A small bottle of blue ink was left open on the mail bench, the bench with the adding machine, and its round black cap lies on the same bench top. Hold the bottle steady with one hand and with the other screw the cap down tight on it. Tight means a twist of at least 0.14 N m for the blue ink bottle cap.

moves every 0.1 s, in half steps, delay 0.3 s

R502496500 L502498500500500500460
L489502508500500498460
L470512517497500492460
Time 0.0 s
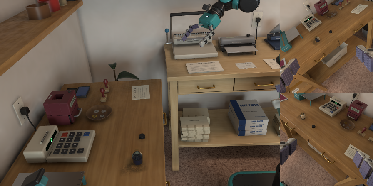C531 R548602525430556456450506587116e665504522 L587602403420548537549516585116e673505444

L442526533496500486460
L416538546493498481460
R502498500 L400544556493498479475
L392546559490498477500
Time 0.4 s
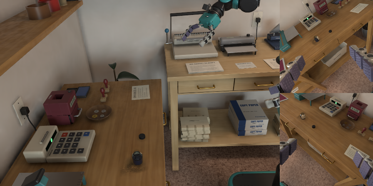C531 R548602525430556456450506587116e665504522 L584604405422550537550515585085e674505443

L390546562490498477500
L390548562490498477500
L390548562490498477500
L388548562490496475500
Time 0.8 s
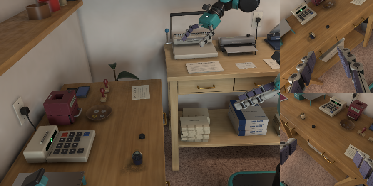C531 R548602525430556456450506587116e665504522 L567612414429562534551513585050e671504435

L388548562490496475500
L388550562490496475500
L390552562492498475500
L390552562492498473500
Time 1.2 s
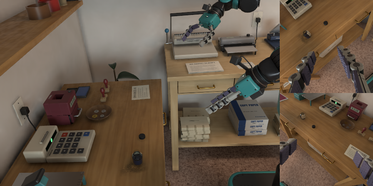C531 R548602525430556456450506587116e665504522 L548621424438573529551510585050e656505427

L392552559490498473500
L392554559488496474500
L392554559487496472500
L394556559487496472500
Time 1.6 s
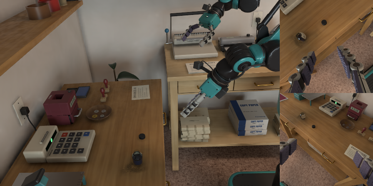C531 R548602525430556456450506587116e666504522 L529630435450583524551507586050e636510427

L396558557487496470500
L398562557487496468500
L399564554484496464500
L403566554484496462500
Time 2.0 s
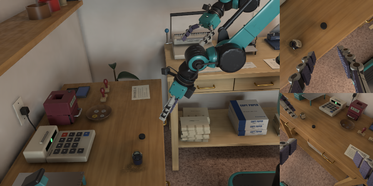C531 R548602525430556456450506587116e666504522 L510640445465592516550504586050e616520432

L420562545484494462500
L442554533485494468500
L463542522488496478500
L478532514492498487500
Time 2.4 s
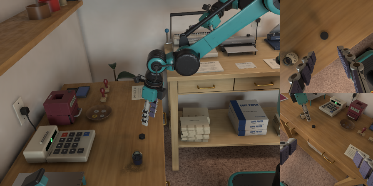C531 R548602525430556456450506587116e666504522 L492652454486599507549501587050e597539438

L489520508
L494510503500500498500
hold
hold
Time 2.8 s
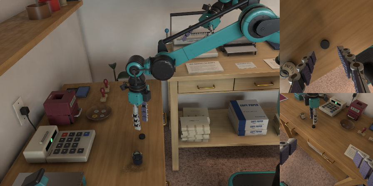C531 R548602525430556456450506587116e666504522 L485660458499600500547500588050e585559443

hold
hold
hold
L504496499
L504494497
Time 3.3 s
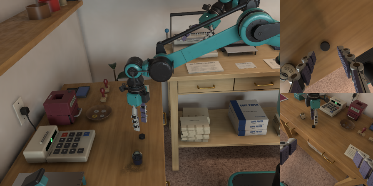C531 R548602525430556456450506587116e666504522 L485661458500600500547500588050e584563443

L504492497
hold
hold
hold
L501518496
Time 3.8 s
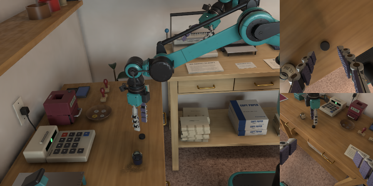C531 R548602525430556456450506587116e666504522 L485660458500600500547500588050e584562443

L501540494
L501556494
L501558494
L502552498
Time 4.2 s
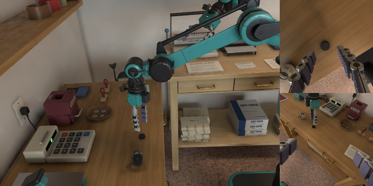C531 R548602525430556456450506587116e666504522 L485662458500600500547500588050e584562443

L502540498498500500500
L504526499
L502516500
L502506500500500500500
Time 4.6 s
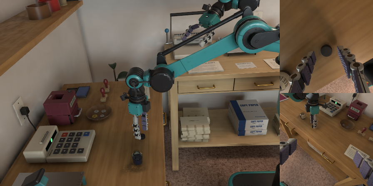C531 R548602525430556456450506587116e666504522 L485672457500600500547500588050e582568443

hold
hold
hold
R493508481500500502460 L502496498500500500460
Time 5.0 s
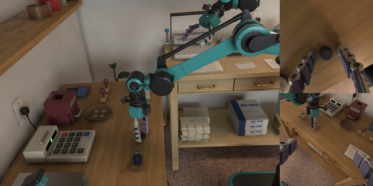C531 R548602525430556456450506587116e666504522 L485675457500600499547500588050e581571443

R480522461500498502460 L502496500500500500460
R465538433498498502460 L502498500500500500460
R454550416499496504461 L502498500500500500460
R449558405 L502498498500500500474
R448560401499496504500 L502494498
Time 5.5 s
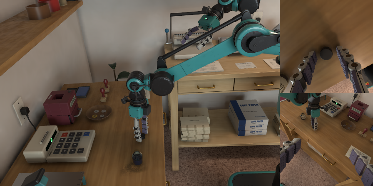C531 R546605521430556456450505586093e664505523 L485675457500600500547500588037e581571443

R450562399499496504500 L502482498
R452562398499496504500 L501464496
R452564398499496504500 L502444488500498500500
R452564398499496504500 L502430475500496500500
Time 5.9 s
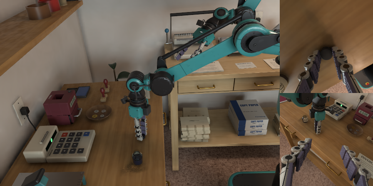C531 R536615506429553454448505585066e648507524 L485675457500600499547500588026e581571443

R450566399501496504500 L504426459500494500500
R450566399501496504500 L502432447500490500500
R450566401501496504500 L502442435500488500500
R452566400499496504500 L501454427500488500500
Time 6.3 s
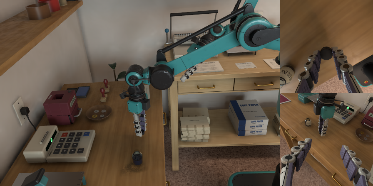C531 R528626489429551452446504584066e629515520 L485666455500600499546500589026e583566442

R450566403499496504500 L502464421500488500500
R452568402499496504500 L501472417500488500500
R450568403499496504500 L503480415500488500500
R451568405499496504500 L503488417500488500500
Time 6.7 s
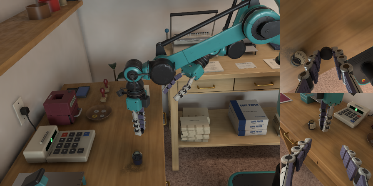C531 R519638471428549451445503583066e613526512 L485657444500600500540500592026e585559438

R449568405499496504500 L502494425500490500500
R447568407499496506500 L503498439500490500500
R445570409499496506500 L501498455
R444568416499496506500 L502498471498494500500
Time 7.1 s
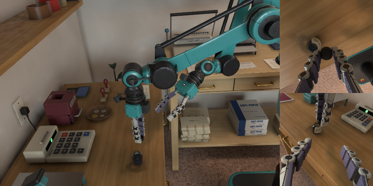C531 R510650455428547449443502582066e602539502 L485654429500600500533500594026e586557431

R450560427499496506500 L501498484
R456550442499496504500
R467536461
R476524475
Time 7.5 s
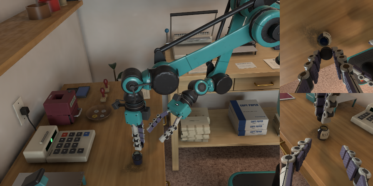C531 R500663439428544447441500581066e596555493 L485654421500600500529500596026e585557427

R488512488
hold
R500498500
hold
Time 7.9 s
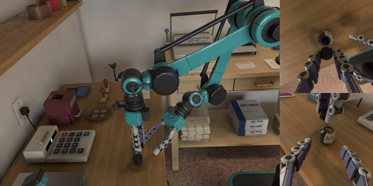C531 R494670432428543445440500580066e593565488 L485655421500600500529500596026e585557427

hold
hold
hold
R503492504 L503496506
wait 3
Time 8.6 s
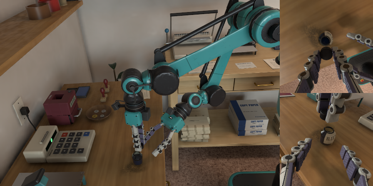C531 R493670432428543445440500580066e592567488 L485655421500600500529500596026e585557427

hold
R486506490
R470516476
R456522466
R452522465498500502500
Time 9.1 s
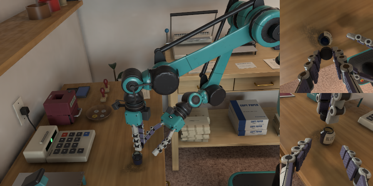C531 R493670432428543445440500580066e593566488 L485655421500600500529500596026e585557427

R459514470
R468508477
R479502485500500500500
R486498490
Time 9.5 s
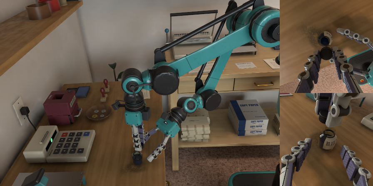C531 R487673427428542445439500580066e591573486 L485655421500600500529500596026e585557427

hold
R498496498
hold
hold
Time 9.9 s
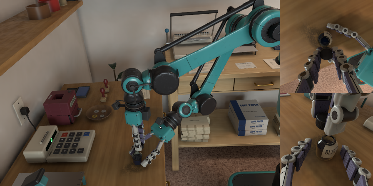C531 R482675423428542445439500580066e591577485 L485655421500600500529500596026e585557427

R502496502500500500460 L494502503
R502496502500500500460 L487508506
R502496502500500500460 L483516507
R502496502500500500460 L483520507
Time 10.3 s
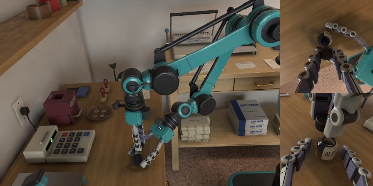C531 R482675423428542445439500580066e591577485 L485655421500600500529500596026e585557427

R502496502500500500460 L487518506500500502500
L493514505
L498512502
L500512502
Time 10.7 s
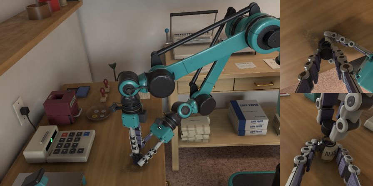C531 R482675423428542445439500580040e591577485 L481658422500600500529500596026e583562427

L502512502
L502510502
L502506502
hold
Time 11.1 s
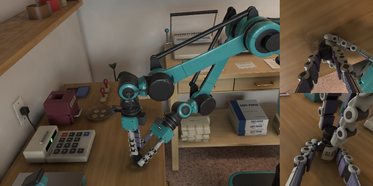C531 R482675423428542445439500580040e591577485 L481661422500600500529500596026e583565427

hold
L502498502500528500500
L502498502500558500500
L502498502500590500500
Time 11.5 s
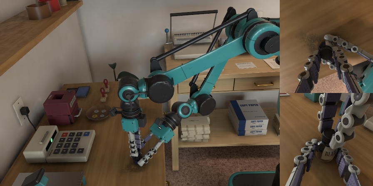C531 R482675423428542445439500580040e591577485 L481662422500600500529500596026e582566427

L502498502500610500500
L502498502500622500500
L502498502500628500500
L502498502500628500500
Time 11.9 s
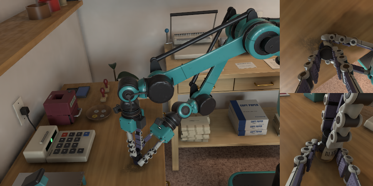C531 R482675423428542445440500580040e591577485 L481662422500600500560500580026e582566427

L502498502500628500500
L502498502500628500500
L502498502500628500500
L503498504500630500500
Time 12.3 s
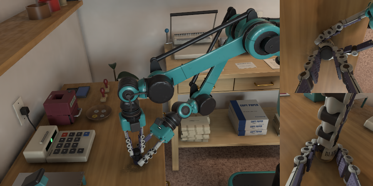C531 R482675423428542445440500580040e591577485 L481662422500600500598500519026e582566427

L503498504500630500500
L503498504500628500500
L503498504500628500500
L503498504500628500500
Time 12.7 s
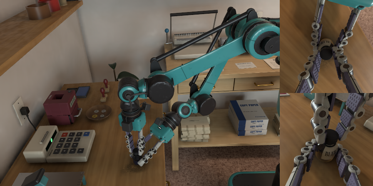C531 R482675423428542445440500580040e591577485 L481663422500600500584500446026e582566427

L503498504500630500500
L503498504500630500500
L503498504500628500500
L502498502500628500500
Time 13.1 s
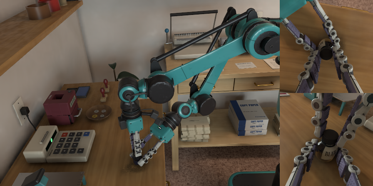C531 R482675423428542445440500580040e591577485 L481663422500600500525500403026e582566427

L502498502500628500500
L502498502500628500500
L502498502500628500500
L502498502500628500500
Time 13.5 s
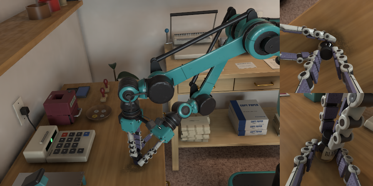C531 R482675423428542445440500580040e591577485 L481663422500600500452500413026e582566427

L502498502500628500500
L502498502500618500500
L502498502500606502500
L502498502500584502500
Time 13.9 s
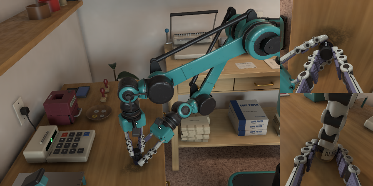C531 R482675423428542445440500580040e591577485 L481663422500600500405500469026e582566427

L502498502500564500500
L502498502498540500500
hold
hold
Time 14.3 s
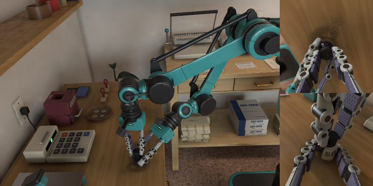C531 R482675423427542446440500580040e591577485 L481663422500600501404500527026e582566427

hold
hold
R502496502500496500531 L502496502500502500526
hold
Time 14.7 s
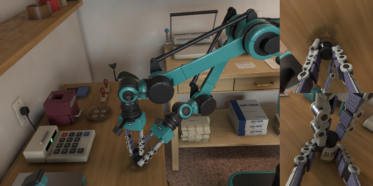C531 R482675423427542446441500580039e591577485 L481663422500600500407500538026e582566427

hold
L502496502
R502496502
hold
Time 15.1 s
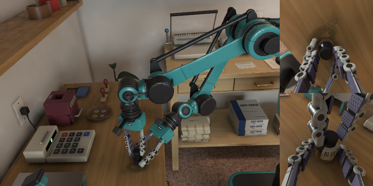C531 R482675423428542445440500580065e591577485 L481663422500600500408500538044e582567427

R507494507 L502484502
R519492515 L504464499
R535486527 L506444497499500506500
R546478535502500498500 L511430492500500514500
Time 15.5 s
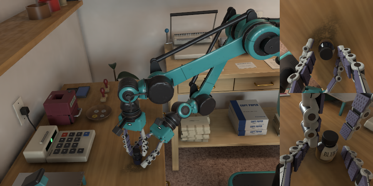C531 R482675423428542445439500579071e591577485 L481663422500600500408500539052e582566427

R553472538505500493500 L514430488500500524500
R551470539512500486500 L516438483499500535500
R548468535515500479500 L515448481498500539500
R544466534517500477500 L517452479498500541500
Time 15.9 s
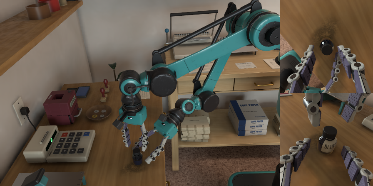C531 R487673427428543445439500579071e591573486 L481655421496600500408496539052e584559427

R544462534517500477500 L521456477498500541500
R542458534517500477500 L522458472499500543500
R541458530517500479500 L524462474498500539500
R535460527515500481500 L523468476497500535500
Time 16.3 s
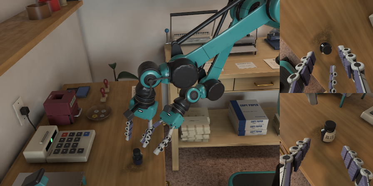C531 R495668433434555449439500579071e594561489 L484646418474596500411476539052e594542426

R527468520512500486500 L519474481498500527500
R519476515508500489500 L514482486499500518500
R512484510 L511488490500500510500
hold
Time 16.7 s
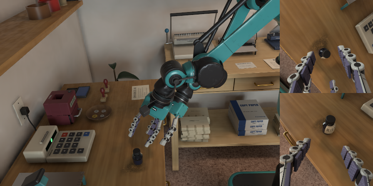C531 R501662438441567455439500579071e600548491 L487641413453588499419457539052e604531424

L504494499
hold
R502496502
hold
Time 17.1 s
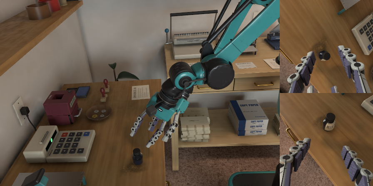C531 R503659439444571457439500579070e602544492 L489639411447585499422452539052e607528423

hold
hold
hold
hold
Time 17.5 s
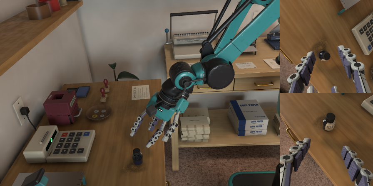C531 R503659439444571457439500579071e602544492 L489639411447585499421452539052e607528423

hold
hold
hold
hold
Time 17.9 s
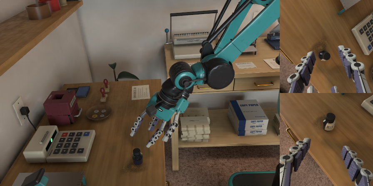C531 R503659439444571457439500579071e602544492 L489639411447585499421452539052e607528423

done
